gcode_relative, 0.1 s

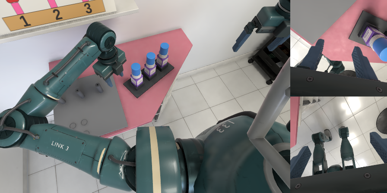R 392 -140 357, 0 0 -100, 0 -100 0, 110. L 376 338 215, 0 0 -100, 77 -64 0, 53. Base. Camera 54 235 705, 44 -2 -90, -4 -100 1

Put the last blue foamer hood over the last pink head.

M2
